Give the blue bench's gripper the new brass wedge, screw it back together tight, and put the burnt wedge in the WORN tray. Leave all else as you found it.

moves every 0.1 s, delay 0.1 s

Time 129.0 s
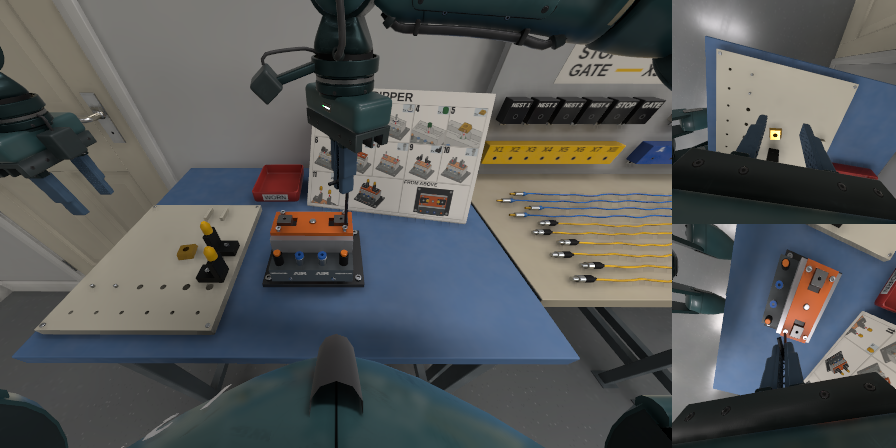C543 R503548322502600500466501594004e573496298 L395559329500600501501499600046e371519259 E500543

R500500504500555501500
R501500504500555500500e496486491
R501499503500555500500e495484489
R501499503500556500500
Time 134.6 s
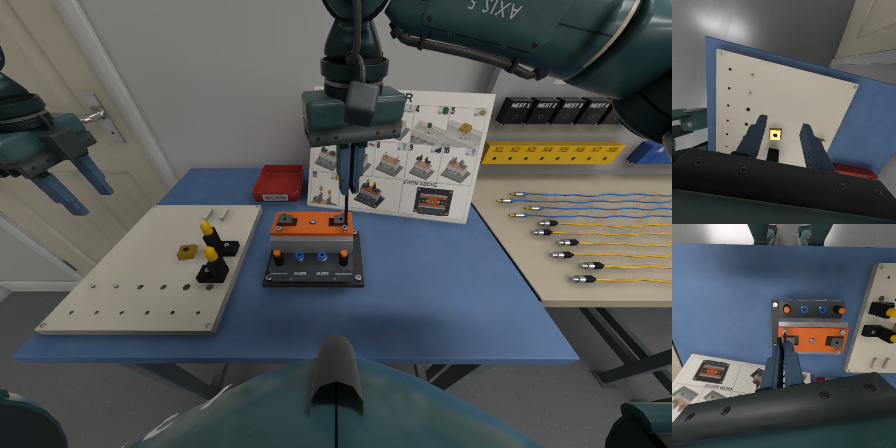C543 R504548321501600502400501495004e576506303 L395559329500600501501499600046e371519259 E500543

hold
R500499500500502500500
hold
R500500500
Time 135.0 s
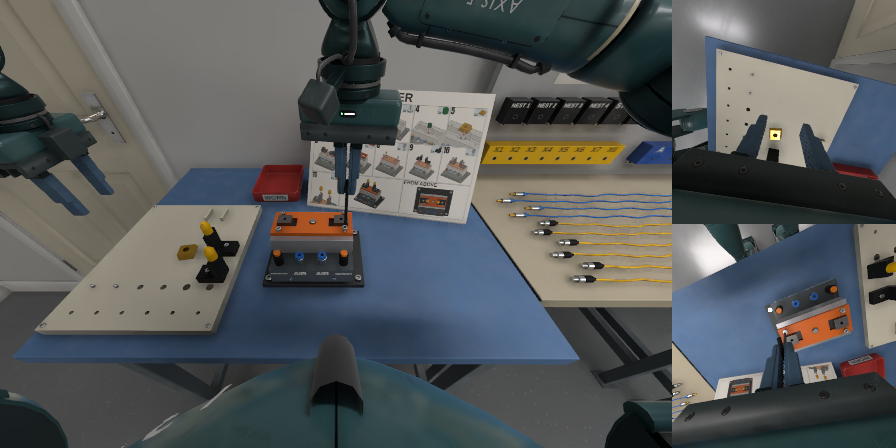C543 R504548321500600501401500515004e576506303 L395559329500600501501499600046e371519259 E500543

R500501500500499500500
R499504500500498500500
R498507500500497500500
R499508500500497500500
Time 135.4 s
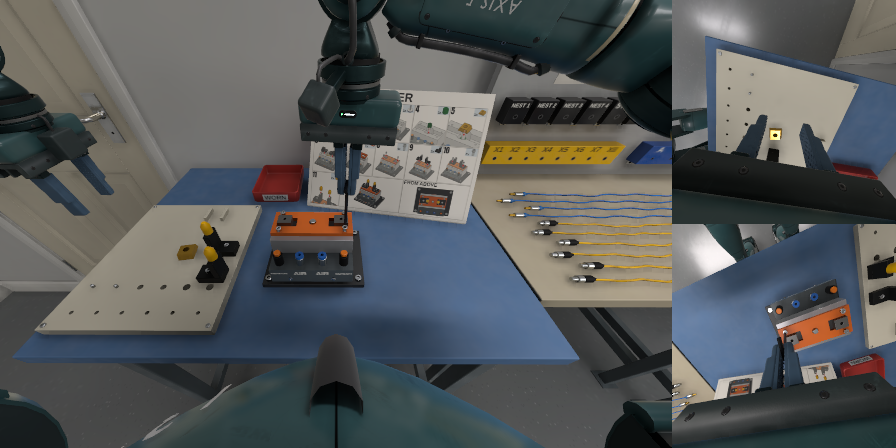C543 R504549321500600501401500513004e575507303 L395559329500600501501499600046e371519259 E500543

R500507500500493500500e501501500
R501504500500474500500e502504501
R503502500500455500500e503509503
R503501501500447500500
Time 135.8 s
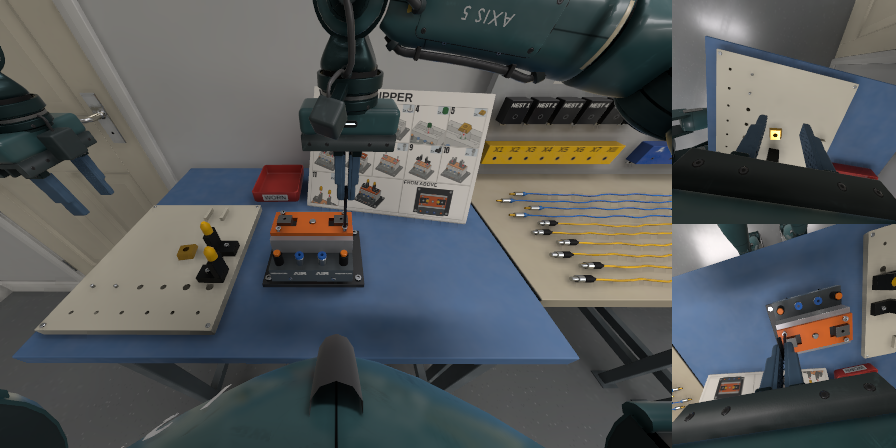C543 R504551321500600502401501485004e576508304 L395559329500600501501499600046e371519259 E500543

R503501502500445500500
R502501503500445500500
R502500503500453500500
R500495501500491500500e499497499
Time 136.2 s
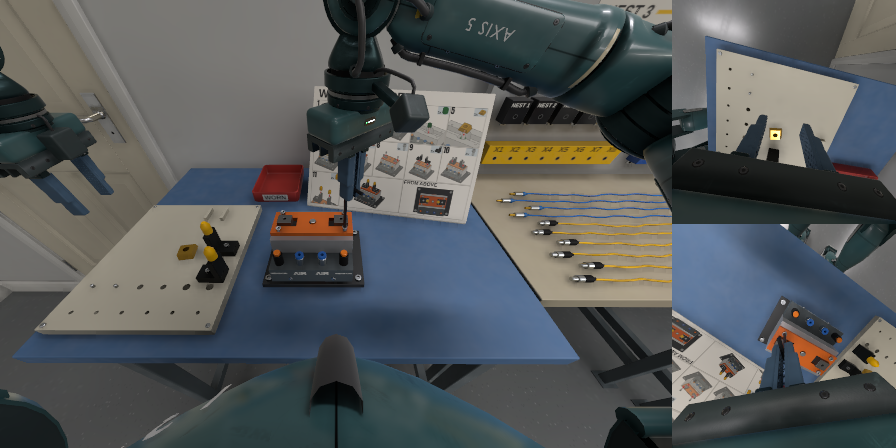C543 R505551322499600501441500419004e577514306 L395559329500600501501499600046e371519259 E500543

R498490499500532500500e498485495
R497490497501551500500
R497496497500555501500
R497500499500555501500
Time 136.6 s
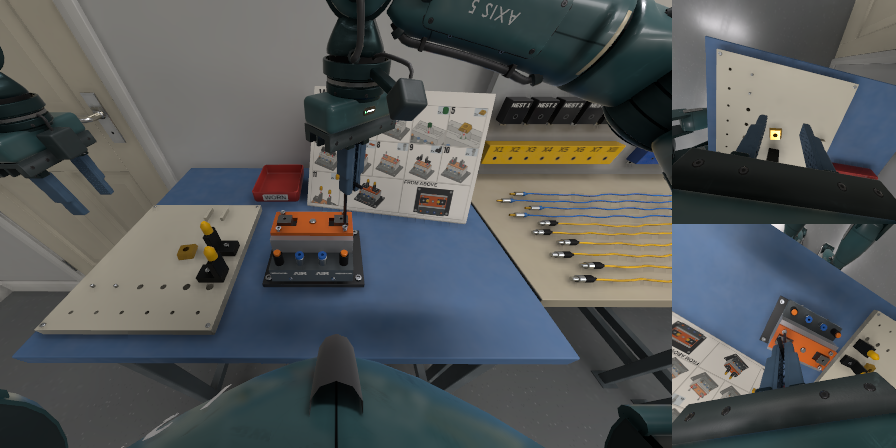C543 R505547321500600502412501452004e576508304 L395559329500600501501499600046e371519259 E500543

R497500500500555500500e496486495
R496500500500555500500
R496500501500555501500
R497500502500556501500
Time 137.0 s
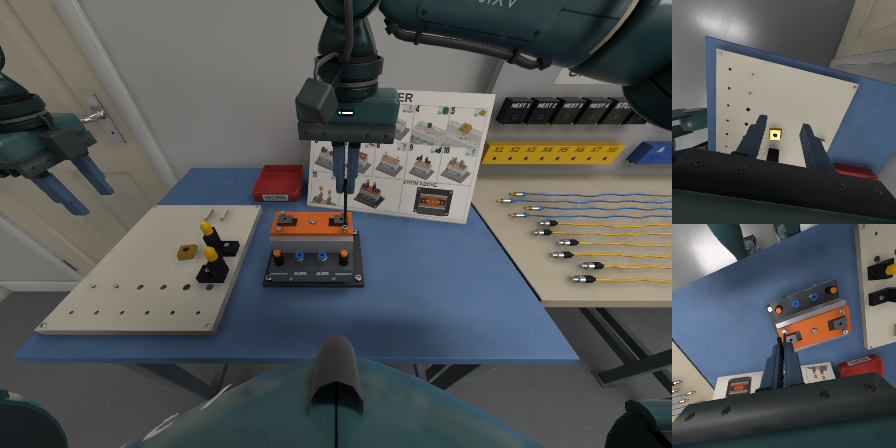C543 R503548321502600502405501533004e574503302 L395559329500600501501499600046e371519259 E500543

R498500502500556501500e496486493
R498499502500555501500
R498499503500555501500
R499500504500556500500e495487493
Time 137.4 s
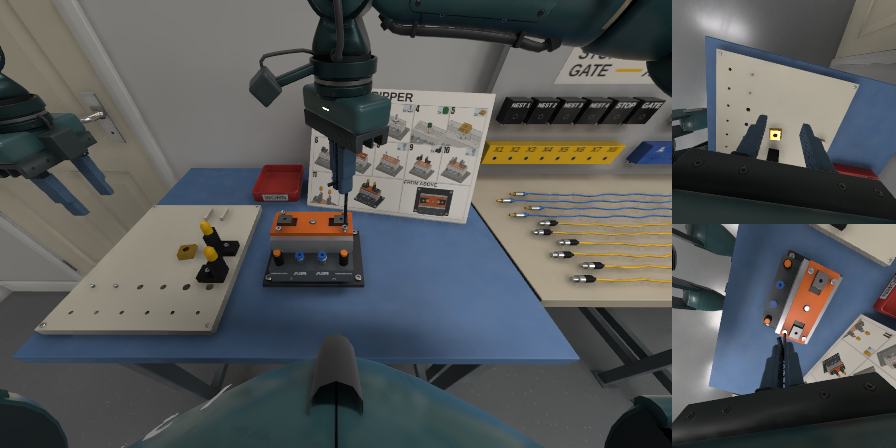C543 R502548322501600500461500592004e573498299 L395559328500600500501500600046e371519259 E500543

R500500504499555500500e495486492
R500500503500555501500e497487492
R501500503500555501500
R502500503500555500500
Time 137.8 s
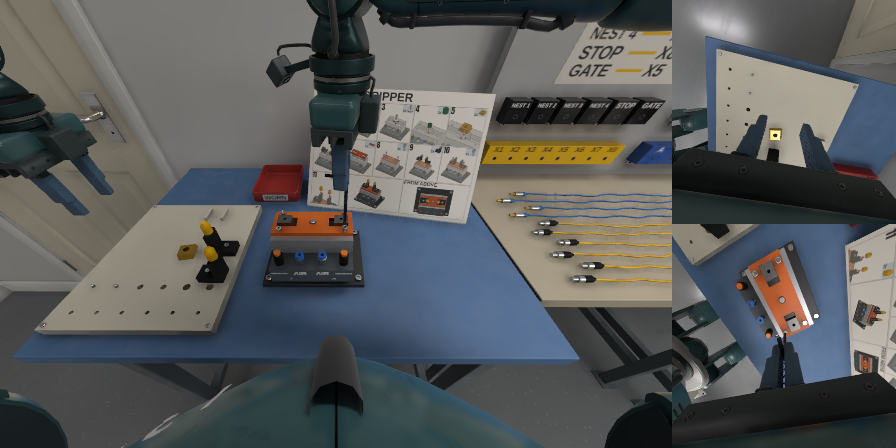C543 R502548324501600499542501591004e571492295 L395559329500600501501499600046e371519259 E500543

R502500503500556500500e496486489
R503500502500556500500
R504499501500555500500
R504500500500555500500
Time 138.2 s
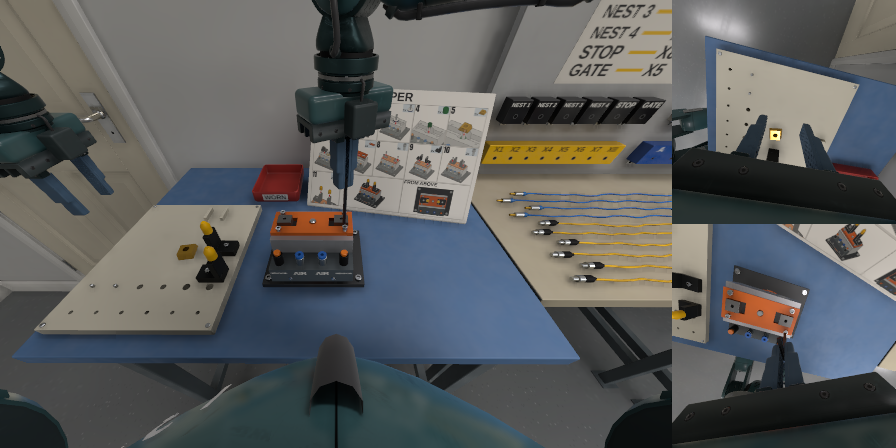C543 R503548325500600498596501529004e570486291 L395559328500600500501500600046e371519259 E500543

R503500500500555501500e495484486
R503500499500555501500
R503500498500555500500
R503500498500555500500
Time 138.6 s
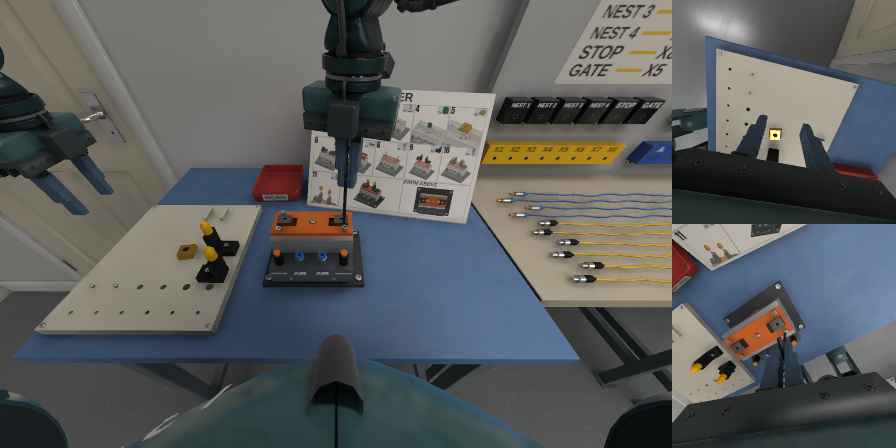C543 R505548324498600499586501449004e568479284 L395559329500600501501499600046e371519259 E500543

R502499498500552500500
R501499499499533500500
R501500500
R501501500500501500500e499498497
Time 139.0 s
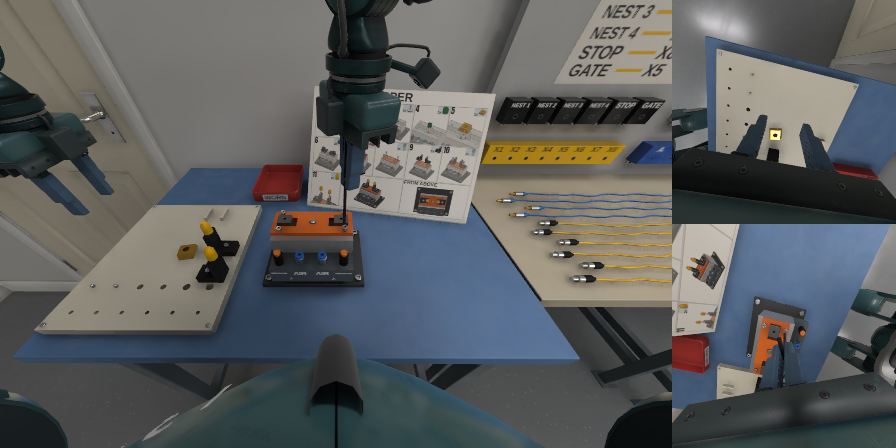C543 R506547324499600500542500409004e565476280 L395559329500600501501499600046e371519259 E500543

hold
R499499500500500500500
hold
R500500500
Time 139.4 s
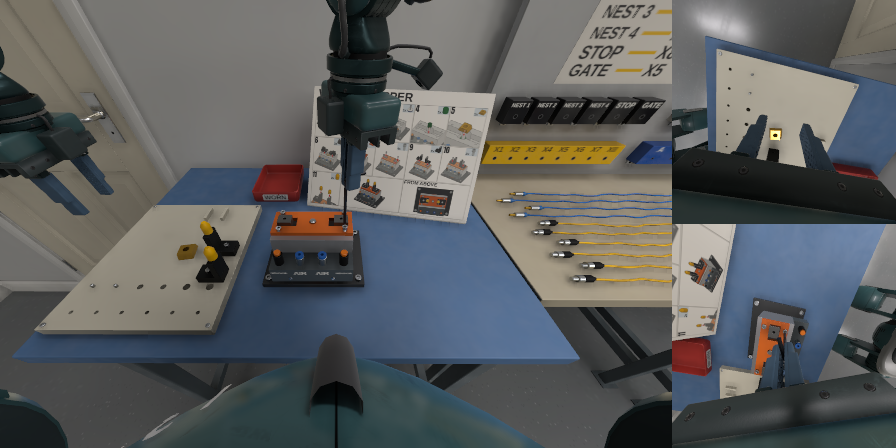C543 R506547324498600500542500409004e565475280 L395559328500600500501500600046e371519259 E500543

R500501499
R501504500500502500500
R502507500e505503504
R501509500500500500500e507506508
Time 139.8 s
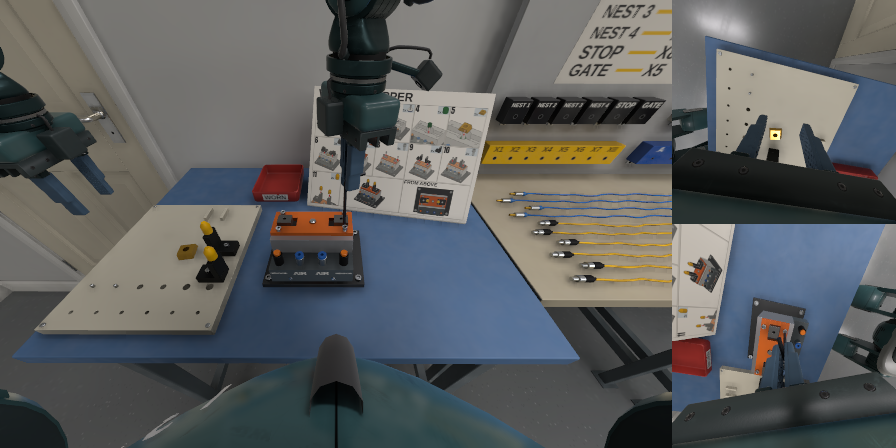C543 R506549324499600500540500409004e566476281 L395559329500600501501499600046e371519259 E500543

R500508500500493500500e507508509
R499504502500473500500
R498502503500452500500
R498502503500442500500
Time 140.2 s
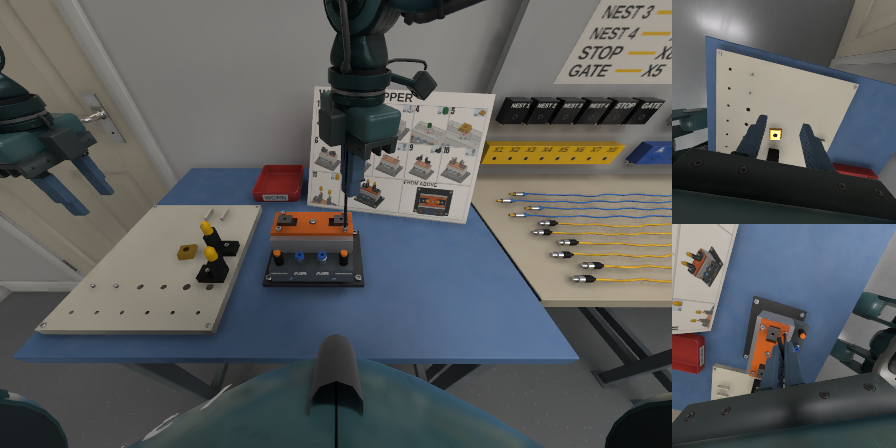C543 R506551324499600499564500423004e569481286 L395559329500600501501499600046e371519259 E500543

R497502502500440500500
R497502501500440500500
R496502500500440500500e503515513
R497502499500440500500e502513511
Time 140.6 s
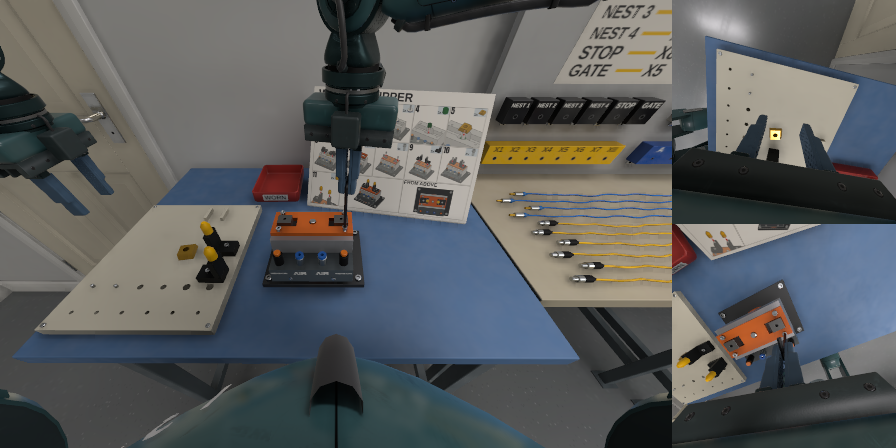C543 R504551325500600498600500501004e571488293 L395559329500600501501499600046e371519259 E500543

R497502498500440500500
R497502497500440500500
R498502497500440499500
R499502496500440499500e502514509
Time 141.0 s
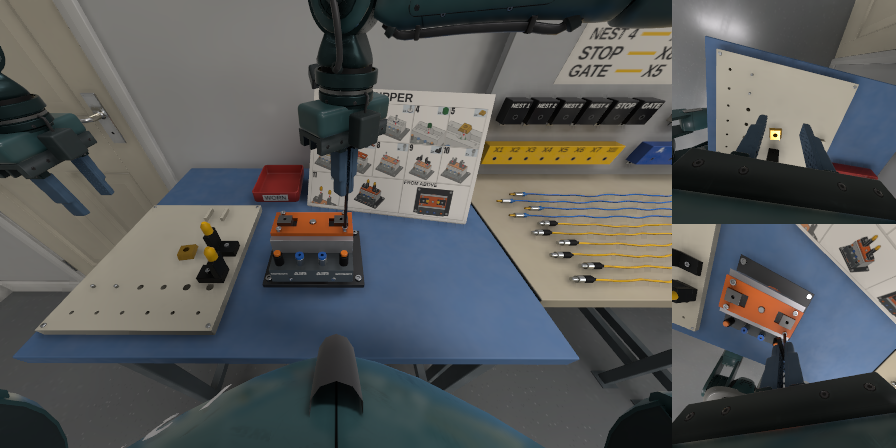C543 R503551324501600499562500579004e572495297 L395559329500600501501499600046e371519259 E500543

R500502496499440499500e502508505
R501502496499440499500e502508504
R501502496499440499500e504512506
R502502496499440499500e505514507
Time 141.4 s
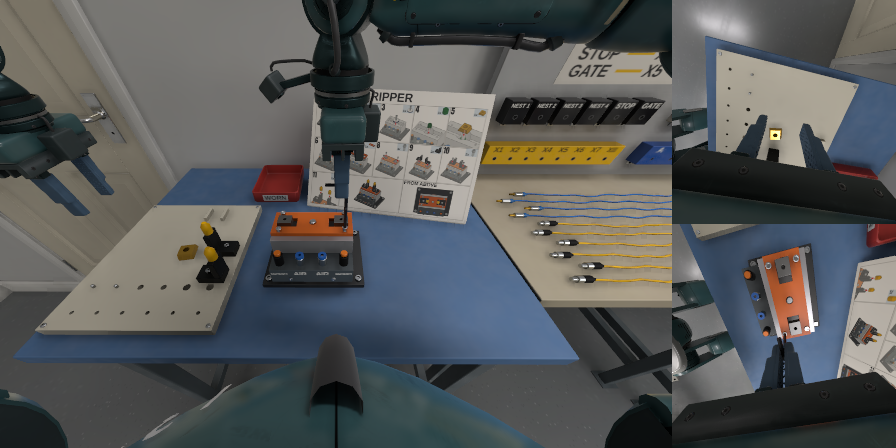C543 R502551322502600501478500597004e573499300 L395559328500600500501500600046e371519259 E500543

R503502496500440499500e506514507
R504502497500440499500e506514506
R504502498499439499500e505514506
R504502499499439499500e504515506
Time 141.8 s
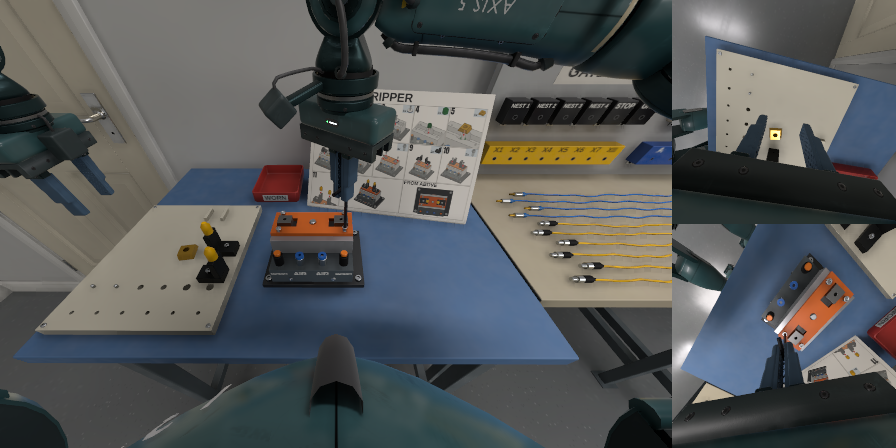C543 R503551321501600502410500544004e575504302 L395559329500600501501499600046e371519259 E500543

R505502500500440499500e505514505
R505502501500440499500e504514505
R504502502500440499500e503514505
R504501502500440499500e502514505
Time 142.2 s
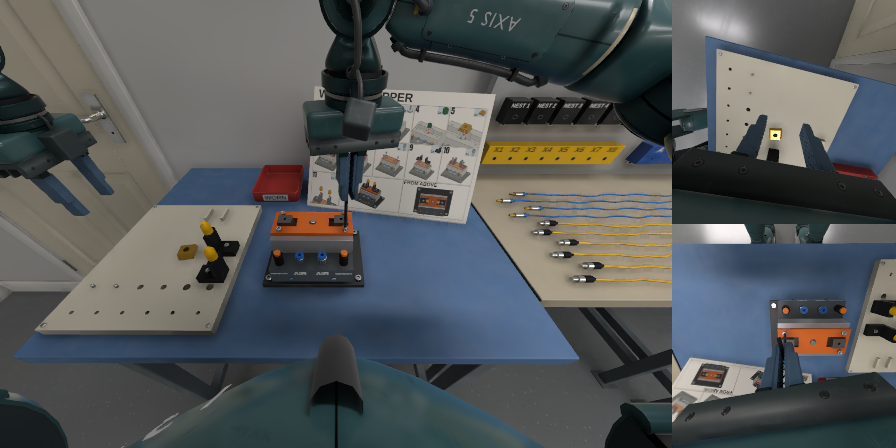C543 R505551321499600502410500457004e577510304 L395559329500600501501499600046e371519259 E500543

R503501503500444499500e501512504
R502501502500465499500
R501501501500487499500
hold
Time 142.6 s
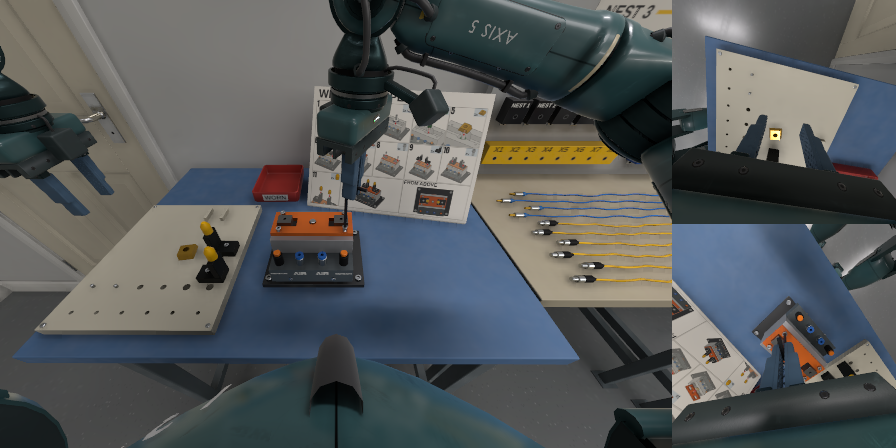C543 R506551322498600501454501411004e578514305 L395559328500600501501500600046e371519259 E500543

hold
R500496500
R500491500500504500500
R497491499500524500500
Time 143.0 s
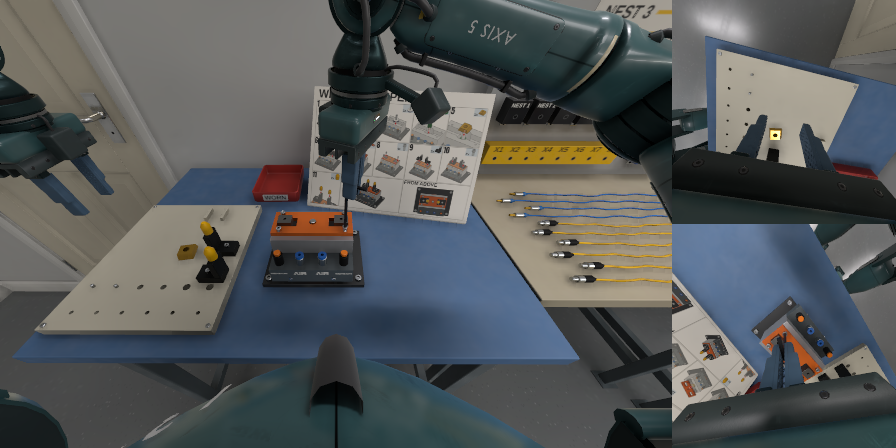C543 R506549322499600501454501411004e577513305 L395559328500600500501500600046e371519259 E500543

R492496497500545500500
R488499497500554500500e490485497
R487499498500556501500e489484496
R484498499500557501500e486485496
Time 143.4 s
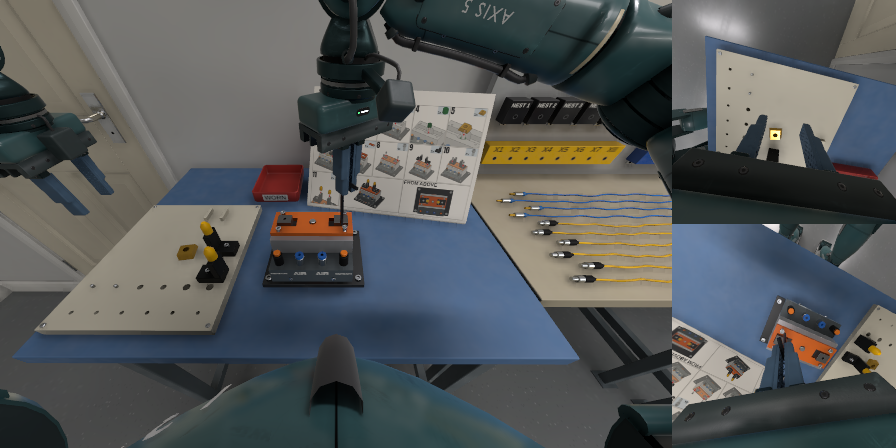C543 R502548321500600502409501458004e573507304 L395559329500600501501499600046e371519259 E500543

R482498500500556501500e482485496
R480498500500556501500e480485496 L500500500
R479498501500557501500e479486496
R479498502500557500500e478486495
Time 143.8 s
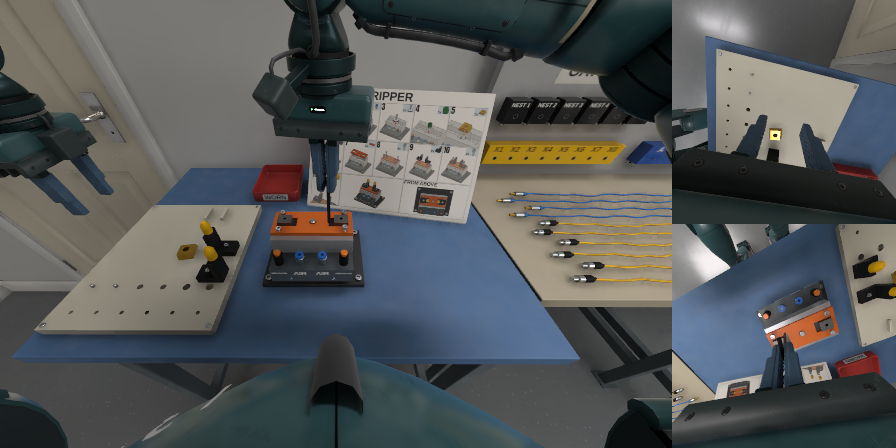C543 R494547321501600501408501540004e565500302 L395559328500600501501499600046e371519259 E500543

R480498502500556500500e478487494
R482498503500556501500e480488493
R483498503500556501500
R484498503500556501500
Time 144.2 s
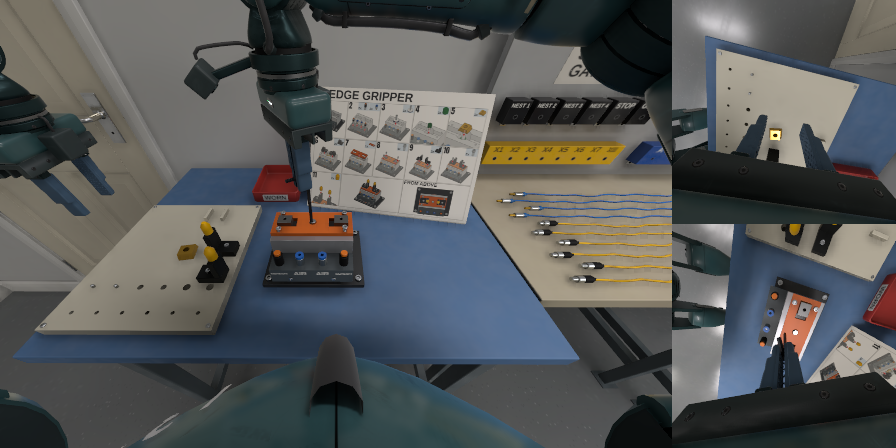C543 R486546322502600500470501595004e555495299 L395559328500600500501500600046e371519259 E500543

R485499504500557500500
R488500504500557500500
R490499503500556500500e486488490
R491499503501556501500
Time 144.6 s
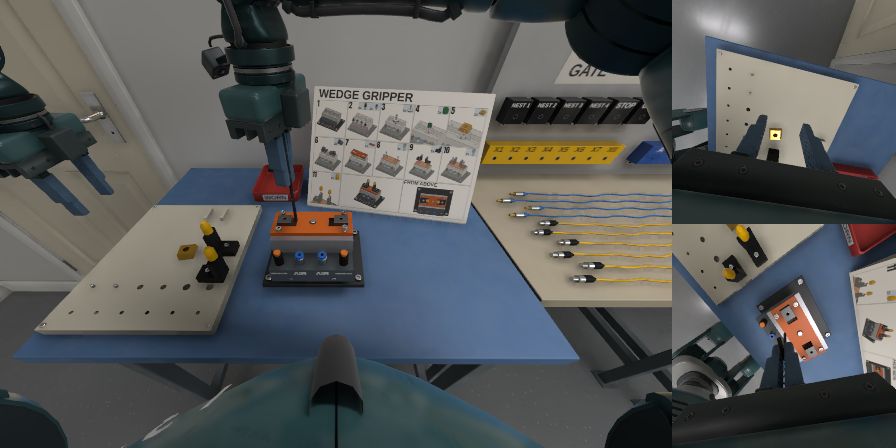C543 R480546324501600498552501585004e548491296 L395559328500600500501500600046e371519259 E500543

R492500502501556500500
R493501501500556500500
R494500501500557501500
R496500500500557501500e491489487
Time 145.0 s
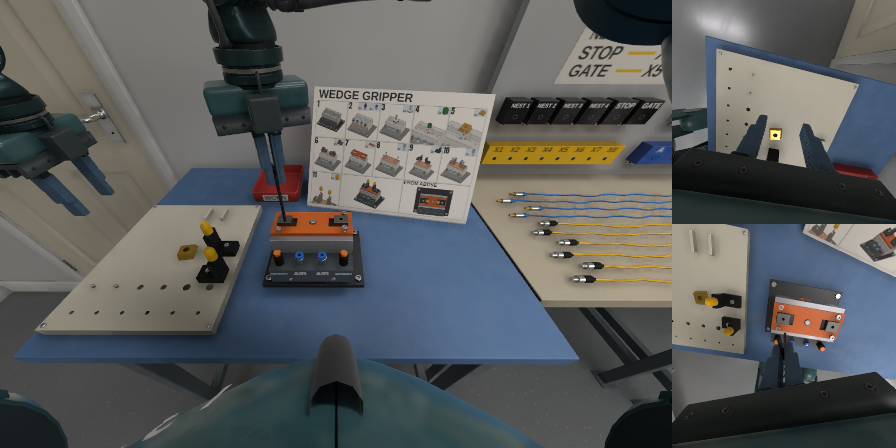C543 R477546325500600499598500518004e544487292 L395559328500600500501500600046e371519259 E500543

R497501500500556500500e490488486
R498503499499556500500
R500504498500556501500
R502504497500556500500e496491488
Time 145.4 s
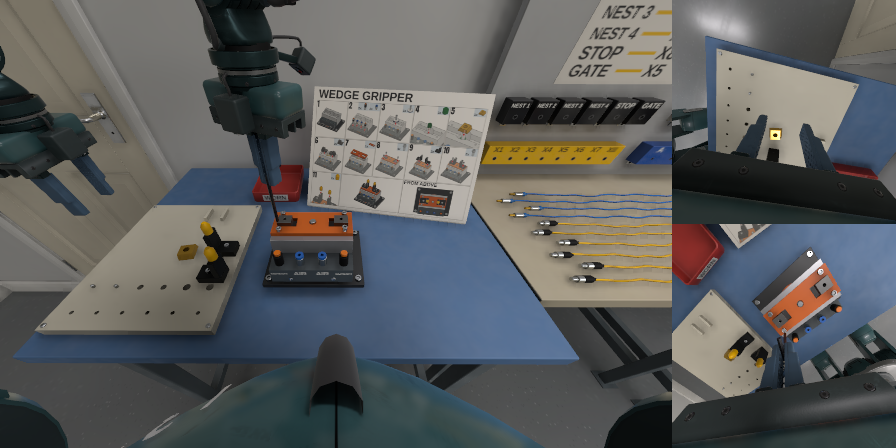C543 R476547324499600499578500437004e540482286 L395559328500600501501499600046e371519259 E500543

R502503497499553500500e497493490
R501502498499533500500
R500500500500511500500
R500500500
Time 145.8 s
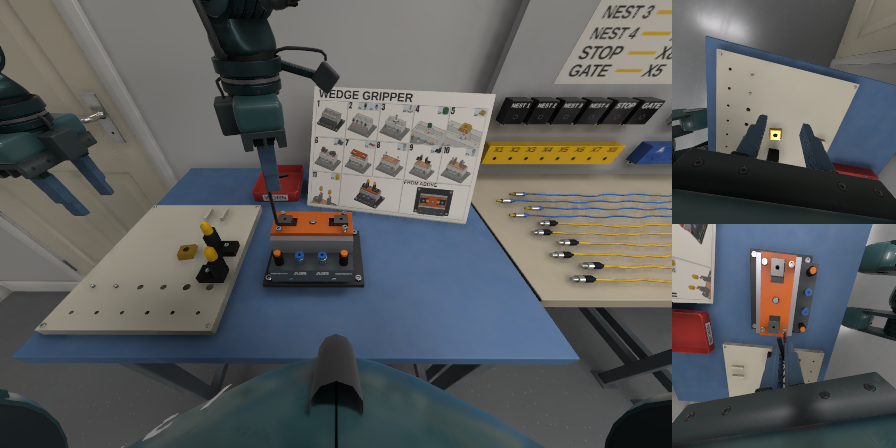C543 R476548323498600500528500404004e539480283 L395559328500600500501500600046e371519259 E500543

R500500500500500500500
R500501500
R500504501500495500500
R500507501500490500500
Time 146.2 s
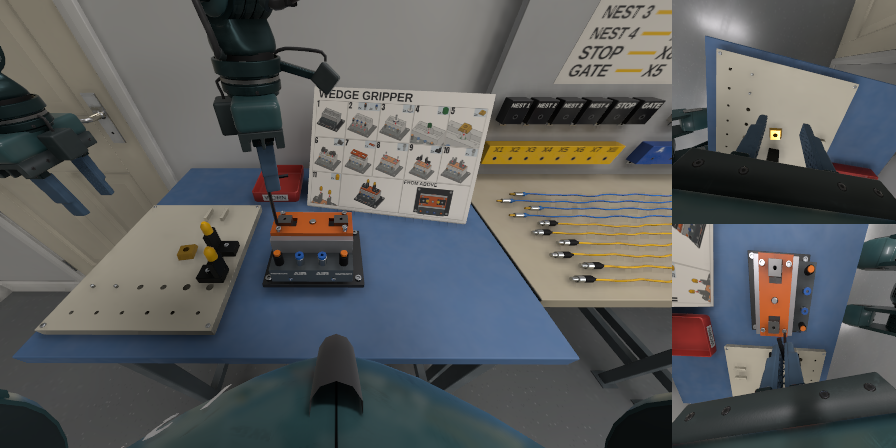C543 R476549324498600500531500405004e539480283 L395559328500600501501499600046e371519259 E500543

R500506501500492500500
R500505501500496500500
R500506501500496500500
R500506501500492500500
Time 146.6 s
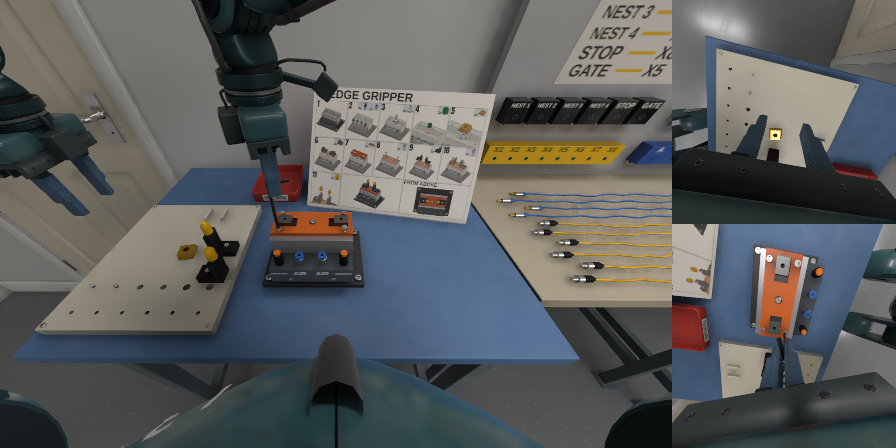C543 R476551324498600500540500408004e539482285 L395559328500600501501499600046e371519259 E500543

R499505501500475500500
R498502502500456500500
R497502502500446500500
R497502502500444500500
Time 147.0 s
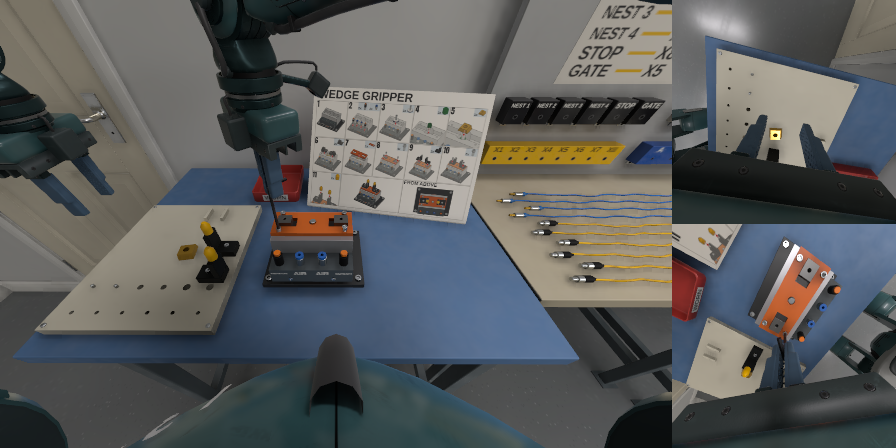C543 R475552325499600499582500443004e541486290 L395559328500600501501499600046e371519259 E500543

R497502501500444500500
R496502500500445500500
R496502500500445500500
R496502499500444500500e500512509
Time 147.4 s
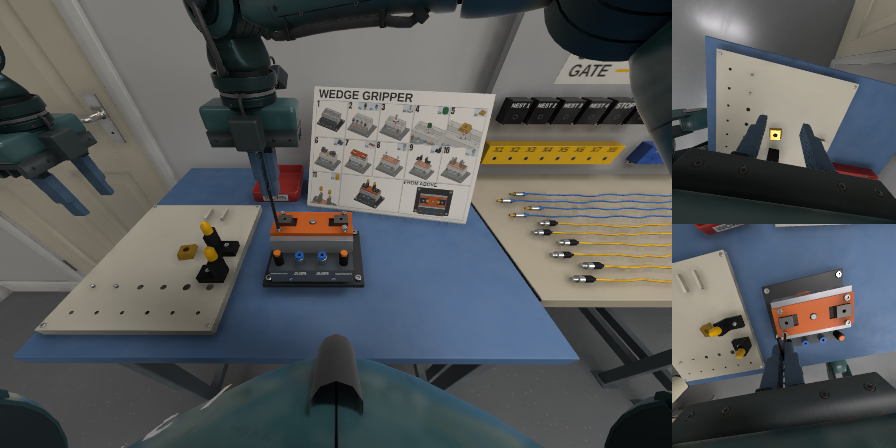C543 R474552325500600499598500522004e542492296 L395559328500600501501499600046e371519259 E500543

R497502498500444500500e500510507
R497502497500444500500
R498502497499445500500
R498502496499445500500
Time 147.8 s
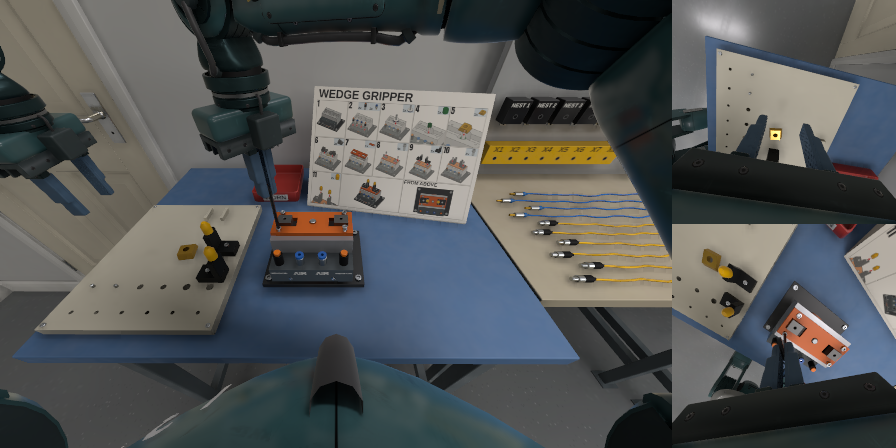C543 R473551324501600499550500587004e542496299 L395559328500600501501499600046e371519259 E500543

R499502496500444500500
R500502496500444500500
R501502496500445499500e503508505
R502502496499445499500e503507505
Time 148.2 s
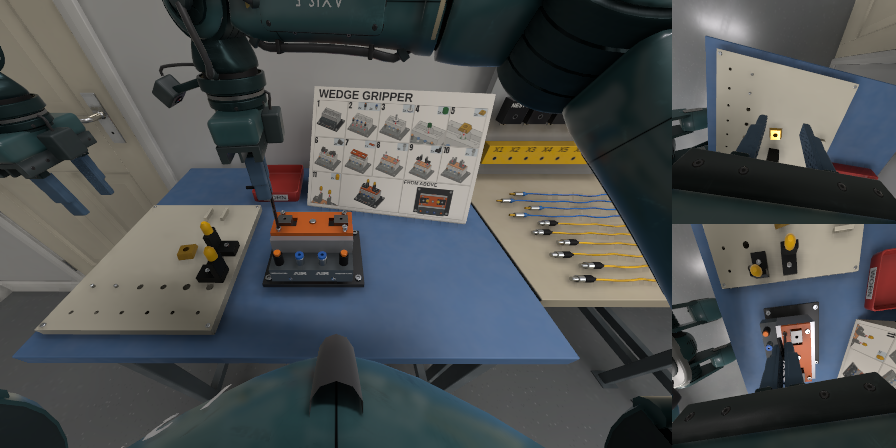C543 R472551322502600501470500595004e543500301 L395559328500600501501499600046e371519259 E500543

R502501497499444499500e504509506
R503501497499444500500
R503501498500444500500
R504501499500445499500
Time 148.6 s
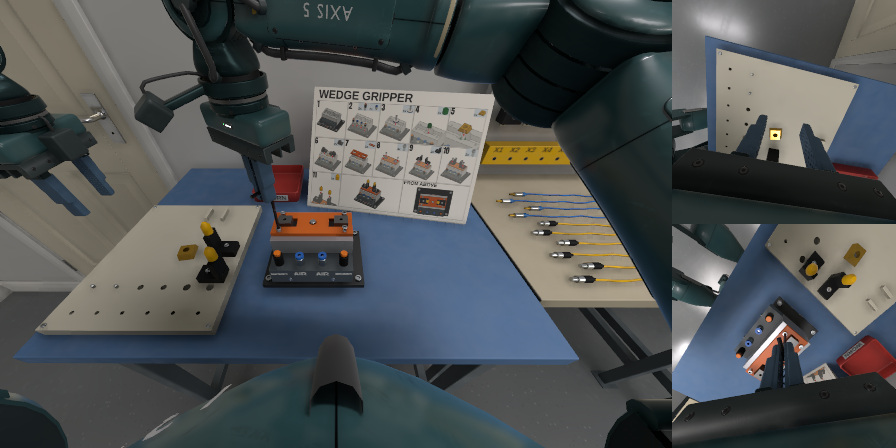C543 R473552321501600502409500541004e546505304 L395559328500600501501499600046e371520259 E500543

R504501500500445499500
R504501500500445499500
R504501501500445499500e505507503
R503501502500445499500
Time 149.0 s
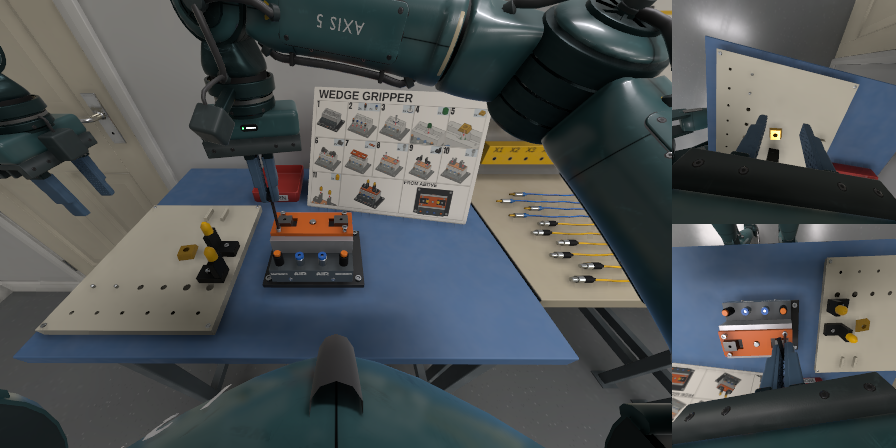C543 R475551321499600502408500461004e548508306 L395559328500600500501500600046e371520259 E500543

R503501502500445499500
R502500502500452499500
R500495500499491500500
R499490498499532500500
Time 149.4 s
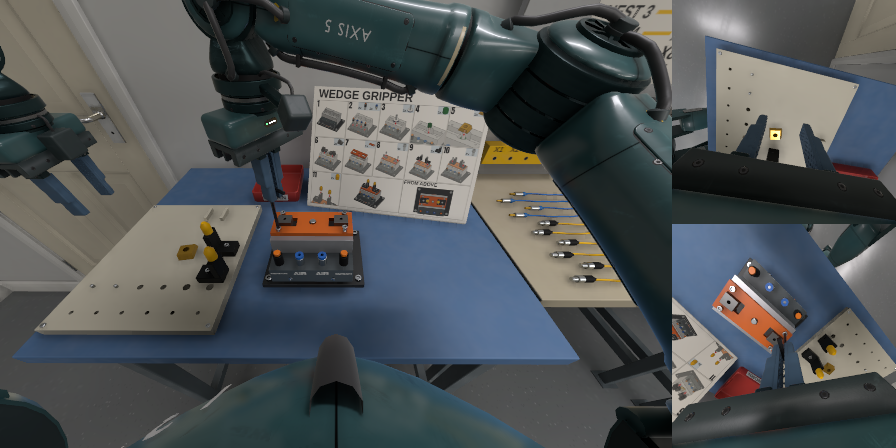C543 R476551322499600501441500419004e548511307 L395559328500600500501500600046e371519259 E500543

R498491497500551500500
R497496498500555500500
R496500499500556500500e495488494
R496500500500555500500e496487493
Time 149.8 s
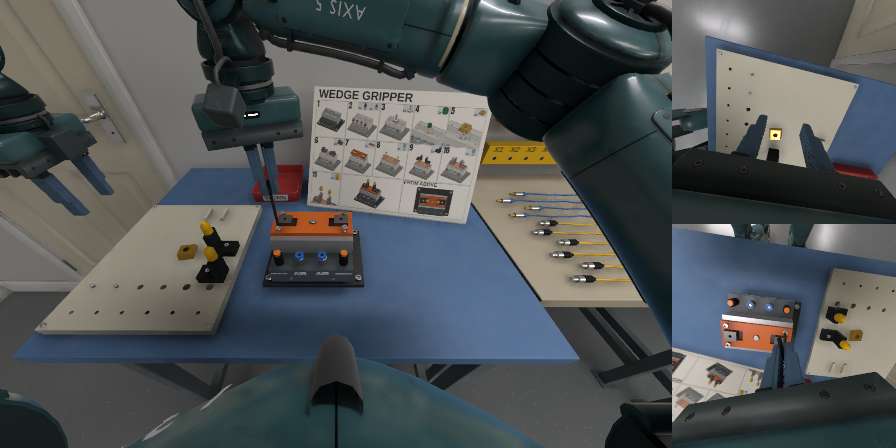C543 R474549321501600502401501486004e546506304 L395559328500600500501500600046e371519259 E500543

R496500500500555501500
R497500501500555501500
R497500502500556500500
R497500502500556500500
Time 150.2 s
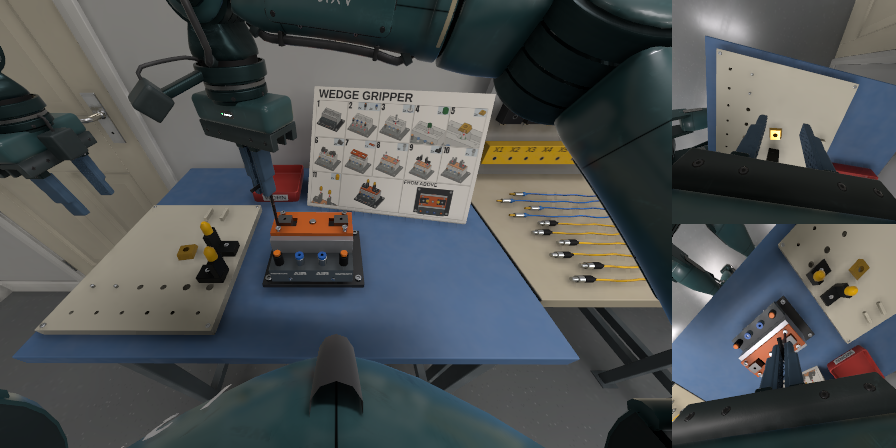C543 R473549322502600501423501564004e544502302 L395559328500600501501500600046e371519259 E500543

R498500503500555501500
R499499504500555501500e497489493
R499499504500555500500
R499500503500555500500
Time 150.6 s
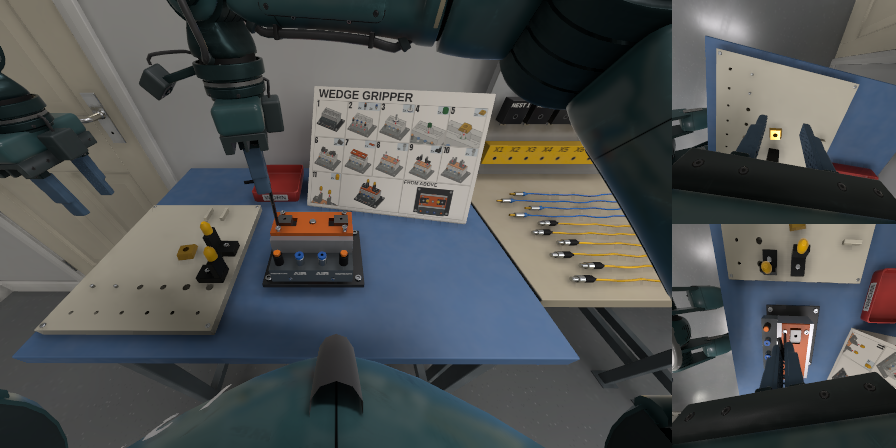C543 R472548323502600499495501600004e542498299 L395559328500600500501500600046e371519259 E500543

R500500503500555500500
R502500503500556500500
R502500503500556500500
R503500503500555501500e501488492
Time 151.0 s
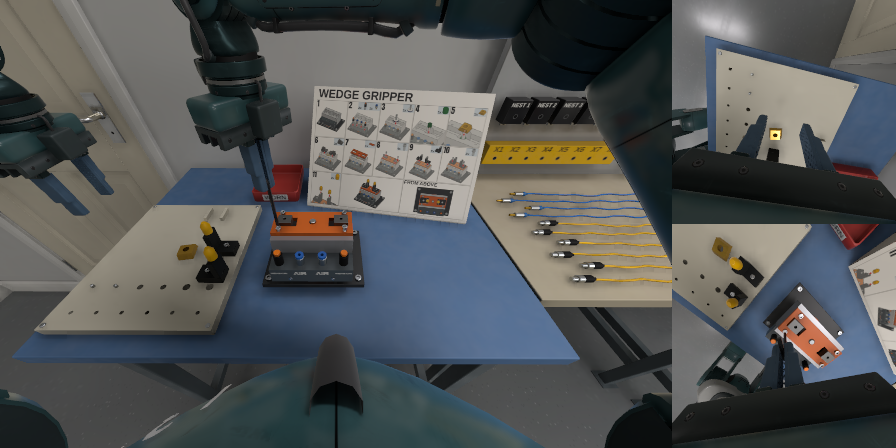C543 R473548324501600498571500570004e542494297 L395559328500600501501499600046e371519259 E500543

R503500502500555501500
R503499501500555500500
R504500500500555500500
R504500500500555500500
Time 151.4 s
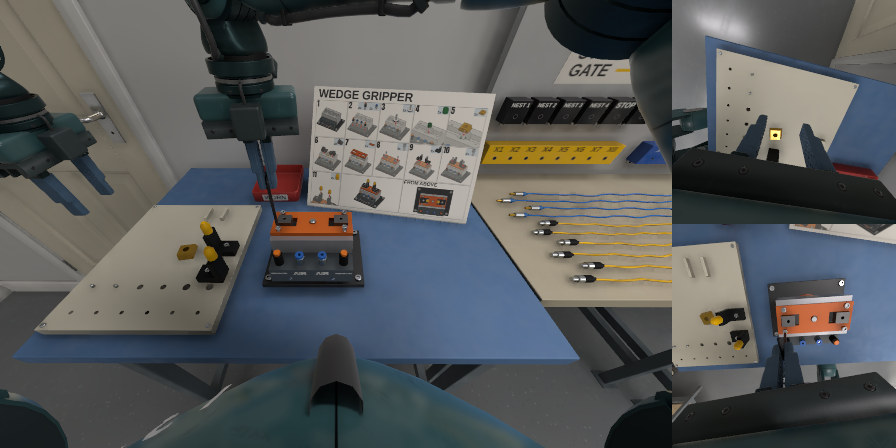C543 R474548325499600499600501495004e542489293 L395559328500600500501500600046e371519259 E500543

R504500499500556500500e497485486
R503500498500556500500e495484484
R502499498500555500500
R502500498499551501500
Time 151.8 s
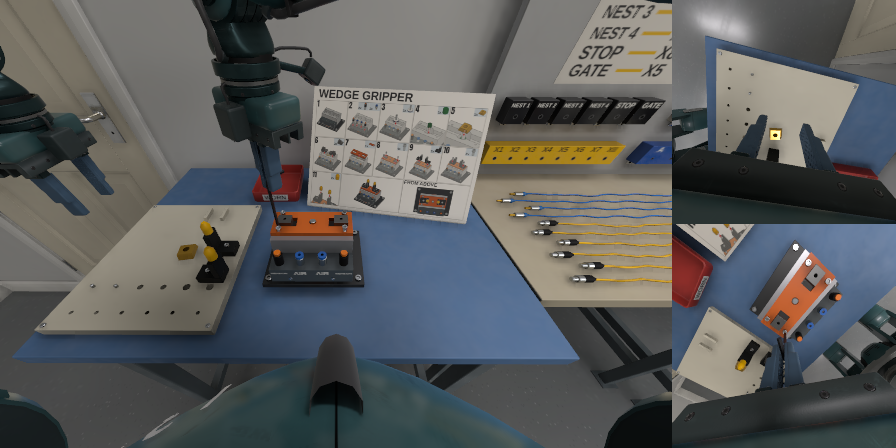C543 R476548324499600500563501422004e541483287 L395559329500600501501499600046e371519259 E500543

R501500498499532501500
R501500499500511500500
R500500500
R500500500500500500500
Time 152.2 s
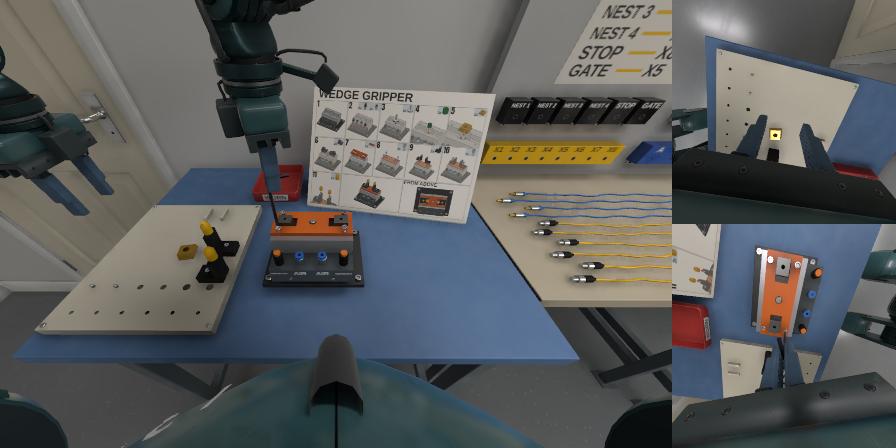C543 R476548324498600500538501408004e540481285 L395559328500600500501500600046e371519259 E500543

hold
R500501500500501500500
R500504500500503500500
R500507500500504500500
R500508500500501500500
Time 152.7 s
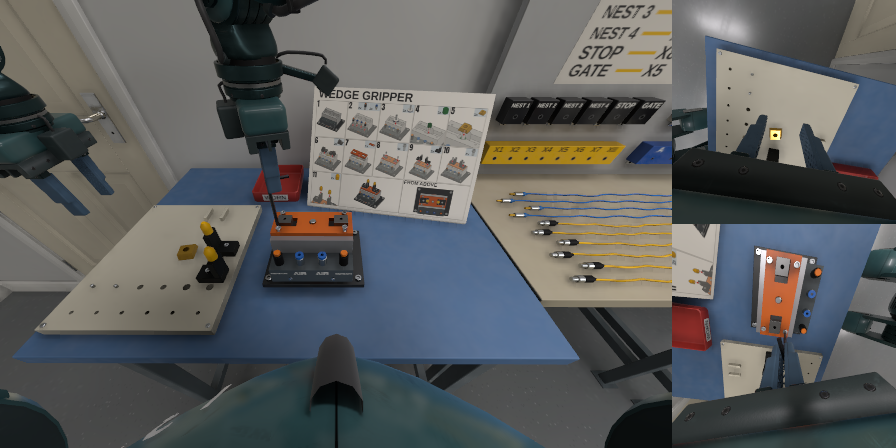C543 R476550324498600500536501407004e540481285 L395559328500600501501500600046e371519259 E500543

R499507500500494500500
R499504502500474499500
R498502503500455499500
R497502503500446500500
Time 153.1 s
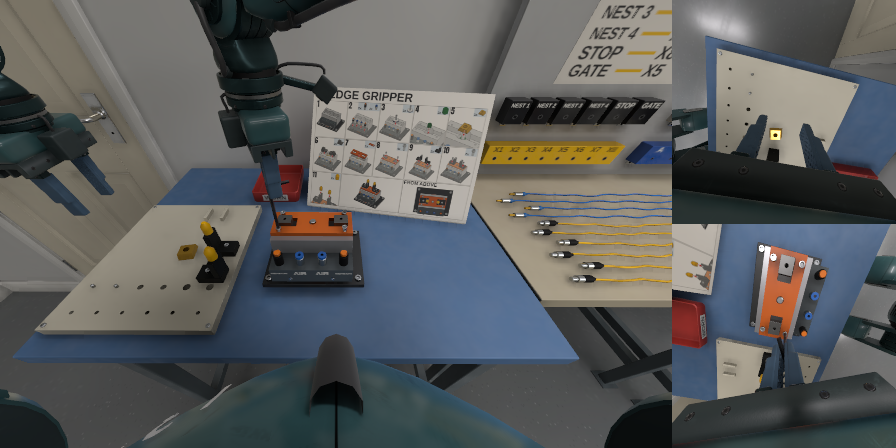C543 R476551324499600500558500418004e541484288 L395559329500600501501499600046e371519259 E500543

R497502502500444500500e504513513
R497501501500444500500
R496501501500444500500
R496501500500444500500
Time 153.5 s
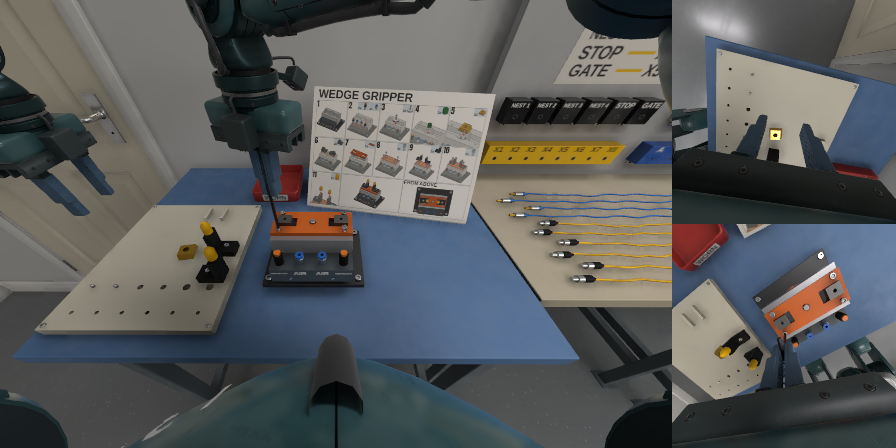C543 R474551325500600499599500487004e542490294 L395559328500600501501499600046e371519259 E500543

R497501499500444500500
R497501499500444500500
R497501498499443500500e501511508
R498501497499443500500
